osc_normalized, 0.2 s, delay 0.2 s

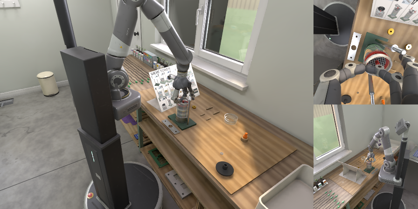R 366 -211 181, 0 0 -100, 100 -7 0, 0, tips 0 -13 158, 30 98 175, 0 8 160, -30 98 175. Base. Camera -479 -742 780, 64 55 -53, 65 -76 0

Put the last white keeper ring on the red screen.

[-0.001, 0.001, -0.028, 0.000, 0.000, 0.000, 1.00, 0.000, 0.000, 0.000, 0.000, 0.000, 0.000, 0.000, 0.000, 0.000, 0.000, 0.009, -0.002, 0.000, 0.000, 0.000]
